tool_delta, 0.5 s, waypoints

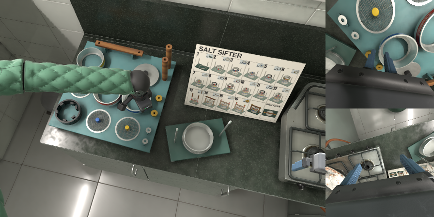R 465 784 109, 0 100 0, -97 0 24, 110. L -86 972 404, 0 100 0, -50 0 87, 24. Camera 1088, 0 93 38, 100 0 0

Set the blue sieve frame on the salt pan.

R500500500 L499500538500500501500
